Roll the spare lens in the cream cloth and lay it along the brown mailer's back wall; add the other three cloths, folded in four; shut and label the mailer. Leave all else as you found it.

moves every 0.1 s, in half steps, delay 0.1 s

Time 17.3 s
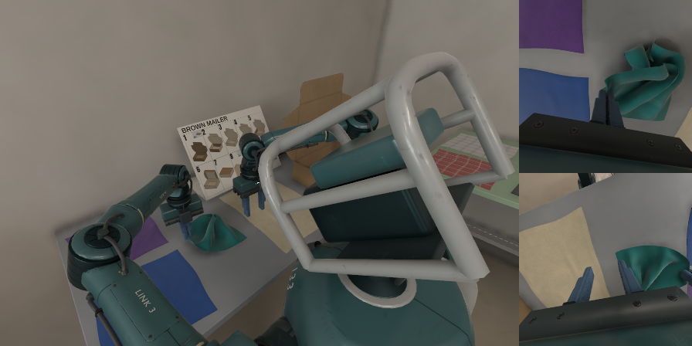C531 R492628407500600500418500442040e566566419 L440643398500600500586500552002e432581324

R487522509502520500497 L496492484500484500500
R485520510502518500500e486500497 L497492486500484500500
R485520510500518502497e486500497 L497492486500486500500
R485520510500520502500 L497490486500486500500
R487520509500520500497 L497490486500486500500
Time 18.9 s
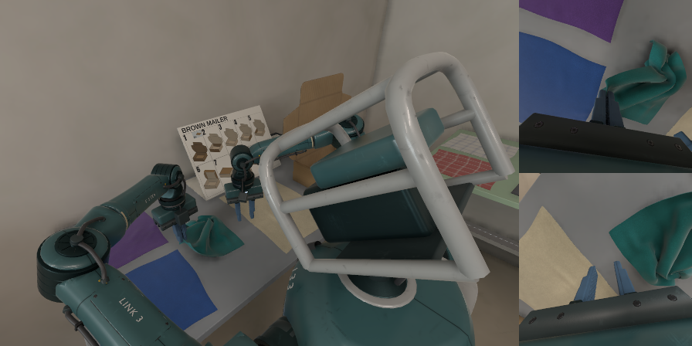C531 R484639412500600500404500473031e558569419 L439639390500600500570500572002e428576316

R487512475500518500500 L500500500513500487500
R483514468500522500500 L500500500516498482500
R480516464500526500500 L500502500518498482500
R480518466500526500500 L500502500518500482500
R483524470500522500500 L502498500518500480500
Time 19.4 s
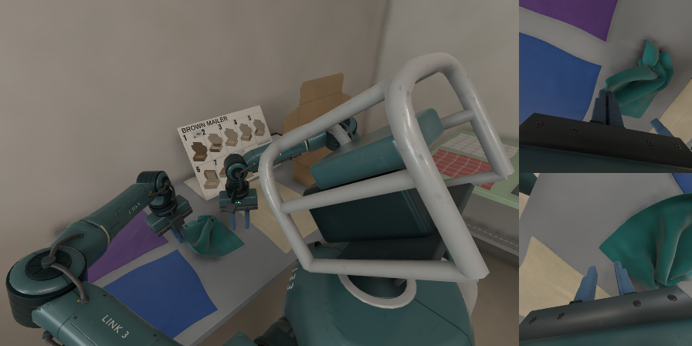C531 R480643404500600500400500493031e553569417 L438639390513598514568480571002e423579309

R483532476500516500500e473500489 L500498500518500482500
R486534485500510500500e477506492 L500500500515500486500
R491530495 L500500500509500489500
R498520500
hold
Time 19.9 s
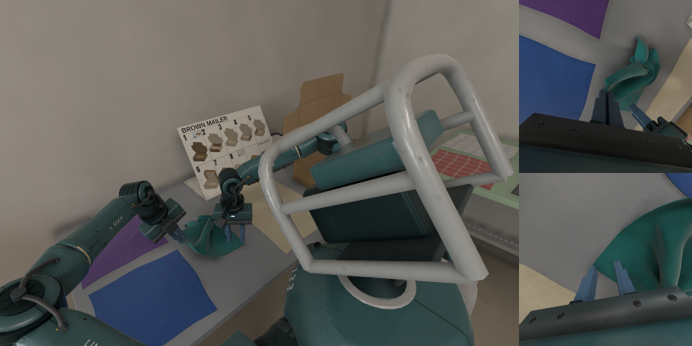C531 R477651399500600500400500504031e546570415 L439639390526593526565463567002e418584301

hold
R500506500
R500514500 L500500500502500500500
R500516500
R500514500 L500500500500500500500
R500510500
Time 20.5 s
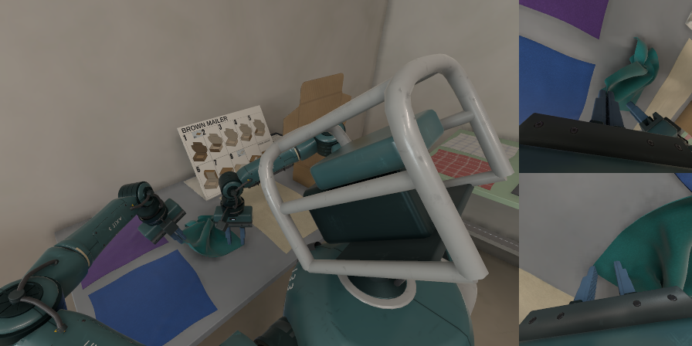C531 R477653399500600500400500504031e546572416 L439639390526593527565462566002e418585301

R500506500500500500497
hold
hold
hold
hold
R502506500500500500496
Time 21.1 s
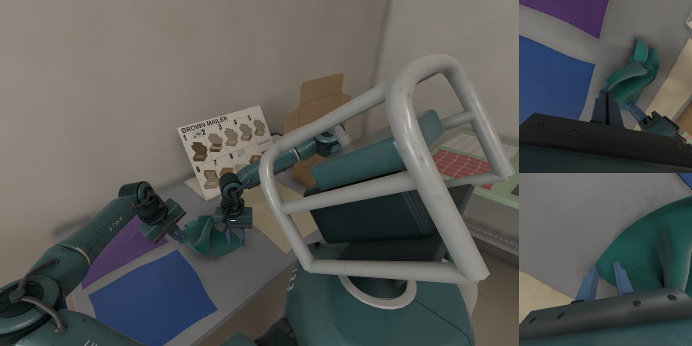C531 R477654399500600500400500504028e545572416 L439639390526593527565463566002e418584301

hold
hold
hold
R500506500500500500495
hold
hold
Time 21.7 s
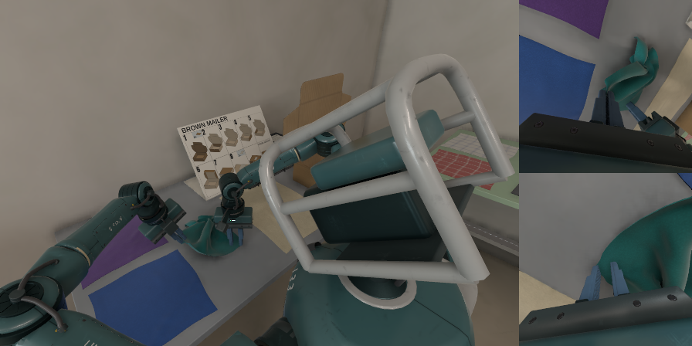C531 R477654399500600500400500504020e545572416 L439639390526593527565463566002e418584301

hold
R500506500500500500495
hold
R500506500500500500497
hold
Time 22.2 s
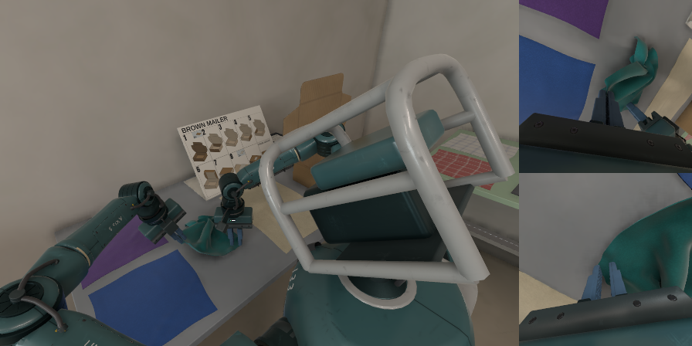C531 R477654399500600500400500504012e545572416 L439639390526593527565463566002e418584301

R500506500500500500497
hold
hold
hold
R502506500500500500497
hold
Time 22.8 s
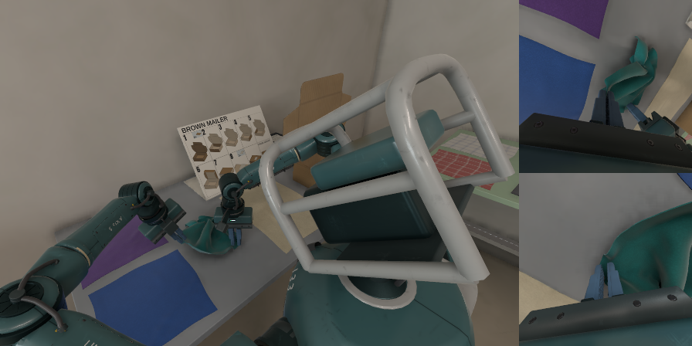C531 R477654399500600500400500504005e545572416 L439639390526593527565463566002e418584301

R500506502500500498505
hold
R502506500500500500495
hold
hold
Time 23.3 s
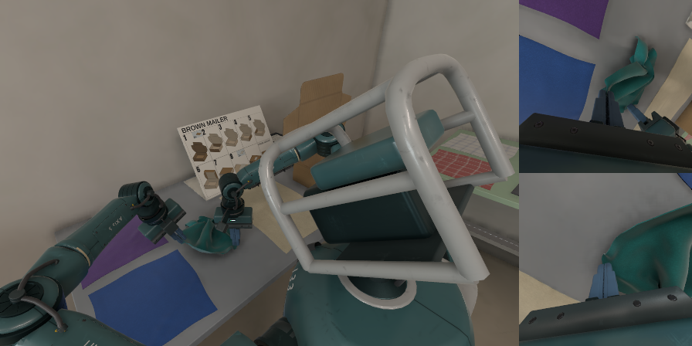C531 R477654399500600500400500504000e545572416 L439639390526593527565463566002e418584301

hold
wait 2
R502494502
R502482502
R502474500
R504472500
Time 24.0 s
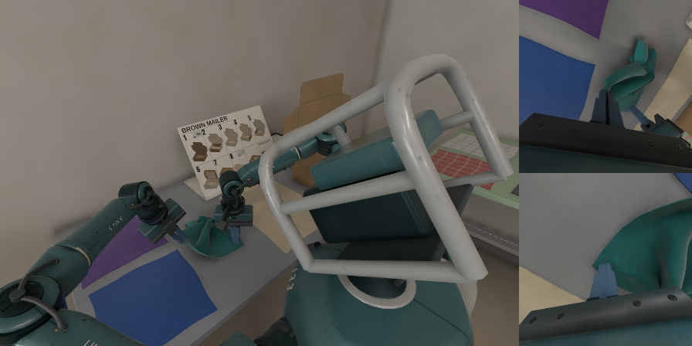C531 R477652399500600500400500504000e546571416 L439639390526593527565463567002e418584301

R504472502
R502474502
R502484500
hold
hold
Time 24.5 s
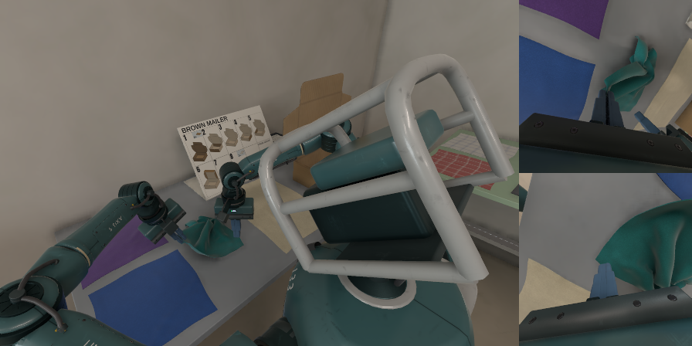C531 R478646399500600500400500504000e549569416 L439639390526593527565463566002e418584301

hold
R498502500500500500540
R496504500500502500540
R494504499500504500540
R492504499500504500535
R492506499500506500500
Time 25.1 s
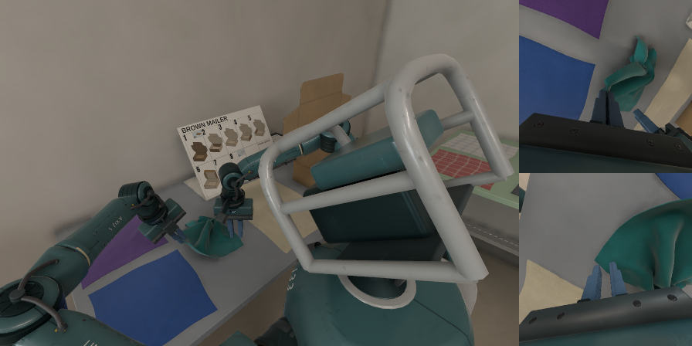C531 R477646399500600500400500506020e548569415 L439639390526593527565463567002e418584301

R492508499500506500500
R490508499500506500500
R490508499500506500500
R492510499500506500500
R494510499500506500500
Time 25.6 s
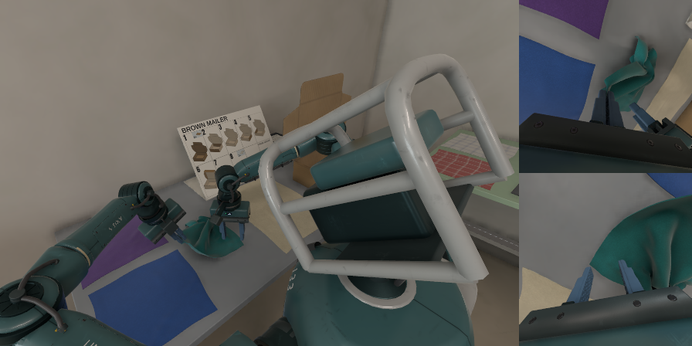C531 R475648399500600500401500511046e545570415 L439639390526593527565463567002e418584301

R496512500
R498512500e494500499
R498510500e496498498
R498508500
R500510500
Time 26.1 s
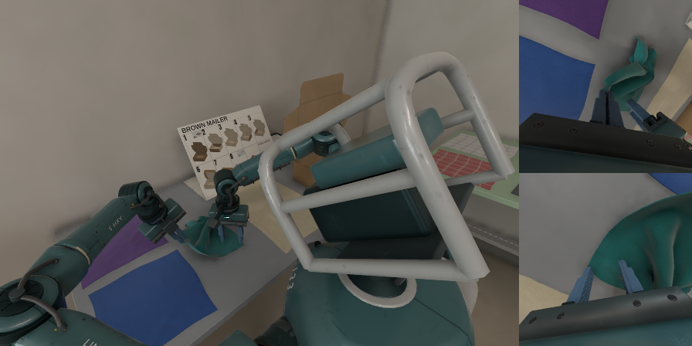C531 R474651399500600500401500514046e543571414 L439639390526593527565462566002e418584301

R502510500
R502510500
R500510500
R500508500
R500506500
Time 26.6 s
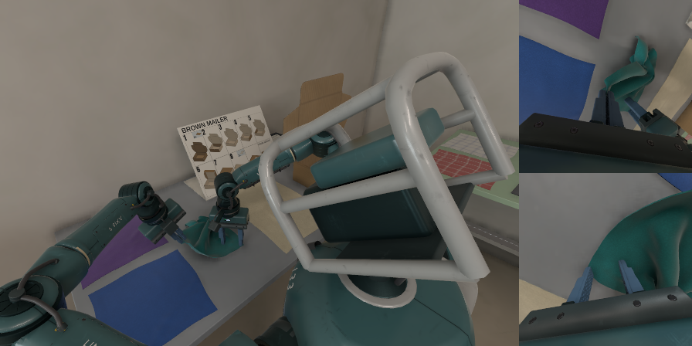C531 R474654399500600500401500514046e542572415 L439639390526593527565463566002e418584301

hold
hold
R500504500500500500494
hold
hold
hold
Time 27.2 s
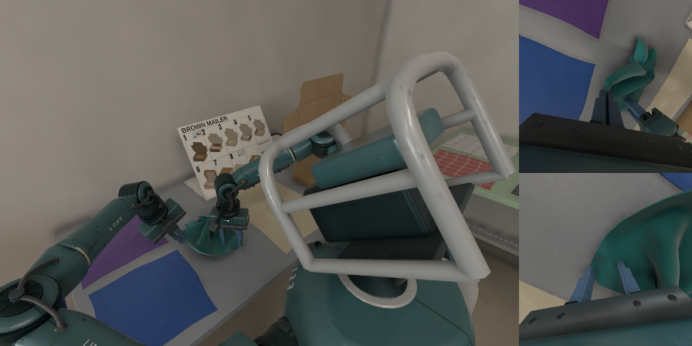C531 R474654399500600500401500514040e542572415 L439639390526593527565463566002e418584301

R500504500500500500494
hold
hold
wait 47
R500504500500500500494
hold
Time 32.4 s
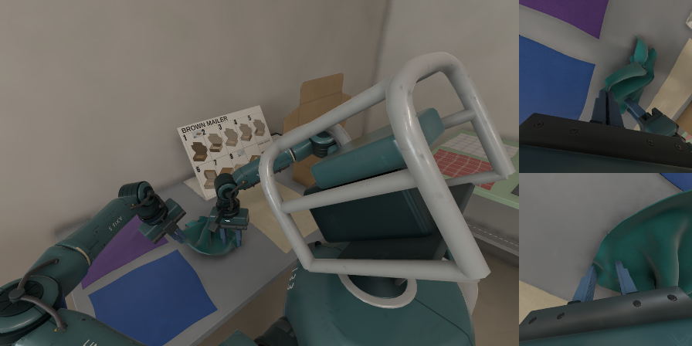C531 R474654399500600500401500514035e542572415 L439639390526593527565463566002e418584301

hold
hold
hold
hold
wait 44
R500504500500500500493
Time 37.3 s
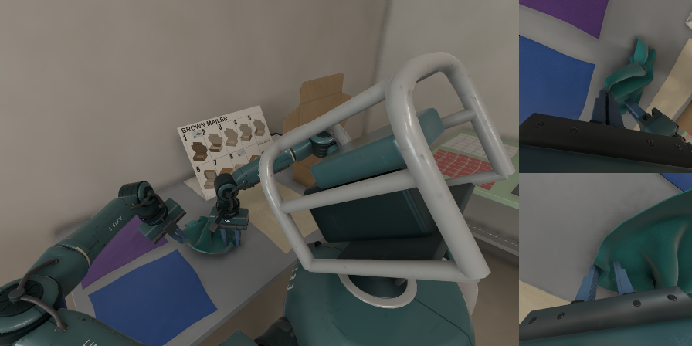C531 R474654399500600500401500514029e542572415 L439639390526593527565463566002e418584301

hold
hold
hold
R500504500498500500494
hold
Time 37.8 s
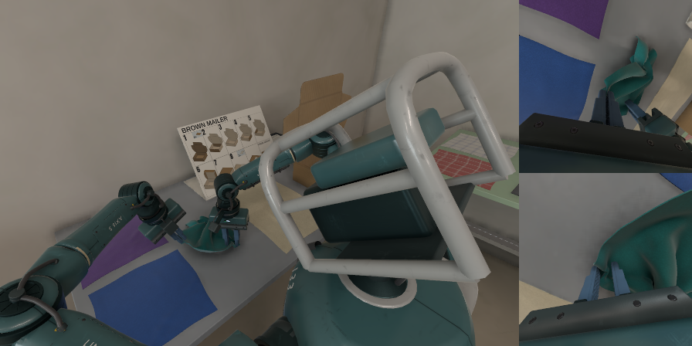C531 R474654399500600500401500514018e542572415 L439639390526593527565463566002e418584301

hold
hold
R500504500500500500494
hold
hold
hold
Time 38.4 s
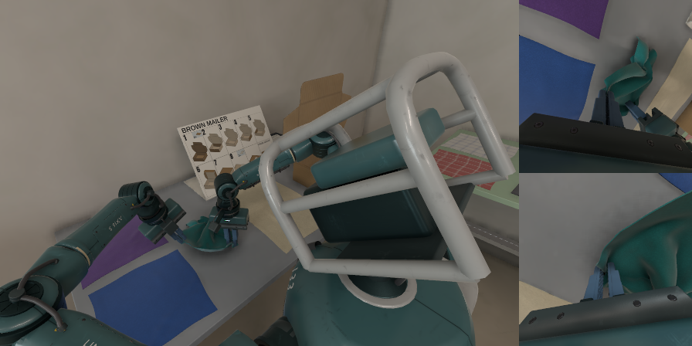C531 R474654399500600500401500514010e542572415 L439639390526593527565463566002e418584301

R500504500500500500497
hold
R500504500500500500495
hold
hold
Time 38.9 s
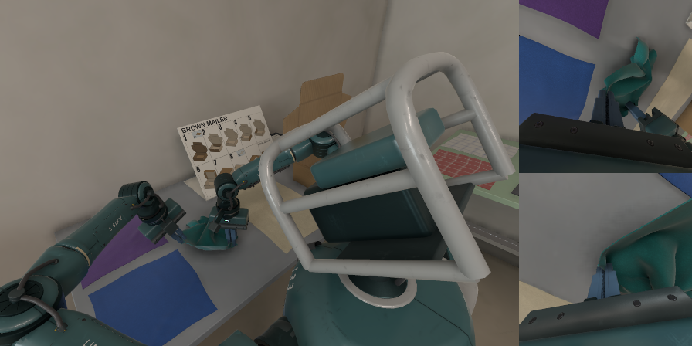C531 R474654399500600500401500514003e542572415 L439639390526593527565463566002e418584301

hold
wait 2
R502494502500498502500 L502494500500498500500
R504484504500494504500 L504486498
R507468505500490504500 L505476493498496502500
R509456505501488506500 L509468491498492502500
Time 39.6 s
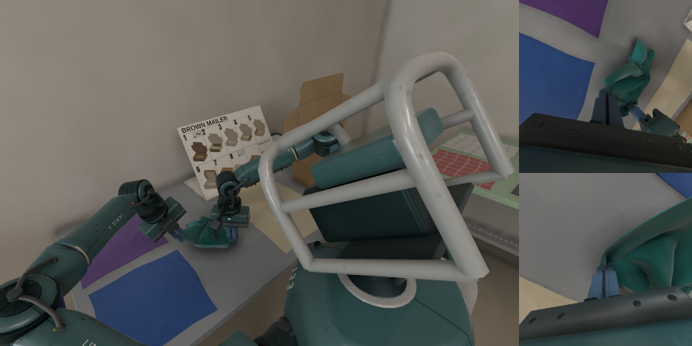C531 R474652399498600500401498510003e544572415 L439637390526593527564463567002e418583300

R509446507499486508500 L511460489498490500500e505470489
R511442509499484508500 L511456487498490500500
R511440509501482510500e540476502 L513456487498492502500
R511440507501482510500e538476500 L513456489496492502500
R511438507499484508500 L511454491496492502500
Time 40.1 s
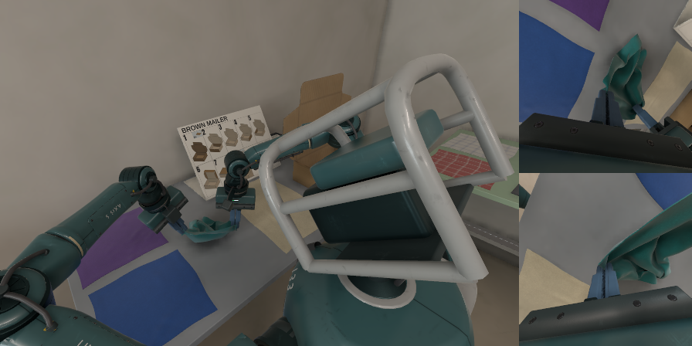C531 R477636401489599500401489495003e554566417 L442625387521594527559465573002e419576298

R511440509499484506500 L511454493496494502500
R509440511499484506500 L513454493496494502500
R507438511499486506500 L513452493496494502500
R507440511498488504500 L511454493496496502500
R507440511498486504500 L511456493496496502500
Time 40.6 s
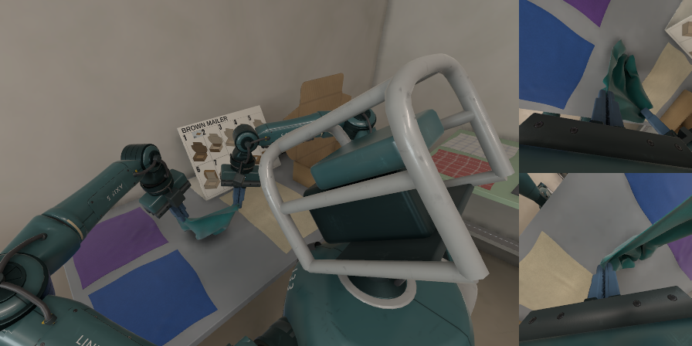C531 R480619404483599496403483481003e563563417 L446612385518595525555469578002e422569297

R507440511500486504500e518484494 L511454493496496502500
R507440511500488504500e515482492 L511452493496496502500
R507438511498488504500e514488495 L511452493496496502500
R509440511498486504500e512490495 L509456493496494502500
R509444511498488504500 L510460495496496502500
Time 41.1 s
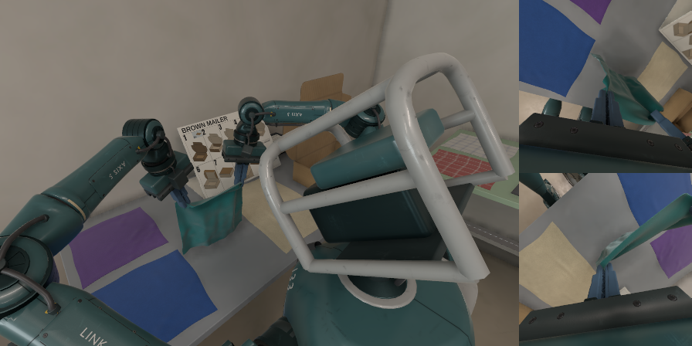C531 R482602407480598493407479470003e567559416 L449599383515596523552473581002e426562298

R507452511500490504500 L507464493496496502500
R505466510500492502500 L503474494496496502500
R505478508500494500500 L500484496
R505488506 L498492496
L496498498498500502500
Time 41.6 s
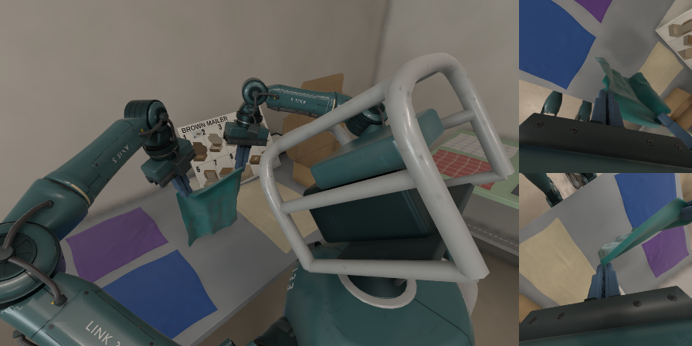C531 R483591409478597490411475463003e568557415 L452591382514597521550475583002e429558299

hold
hold
hold
hold
hold
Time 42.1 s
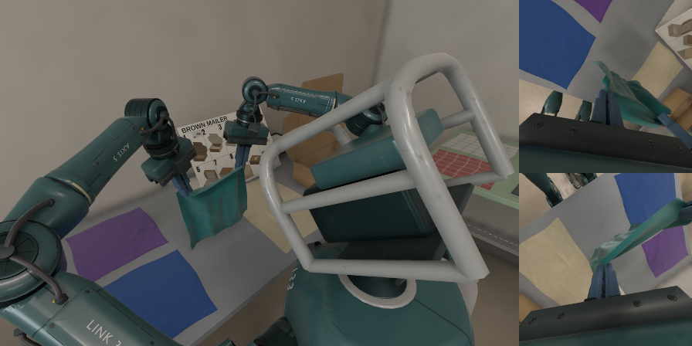C531 R483591409478597490411475462003e568557415 L452591382513597521550475583002e429558300

hold
hold
hold
hold
hold
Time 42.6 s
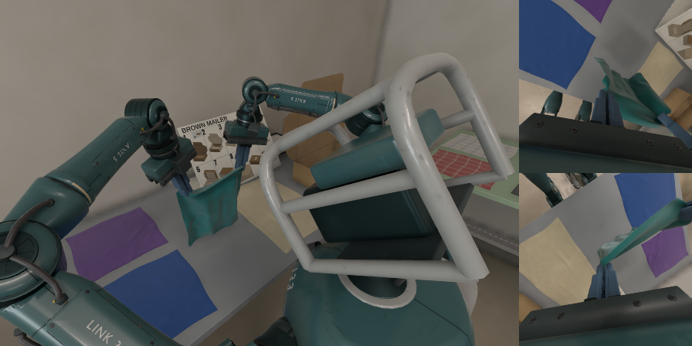C531 R483591409478597490411475462003e568557415 L452591382513597521550475583002e429558300

hold
hold
hold
hold
hold
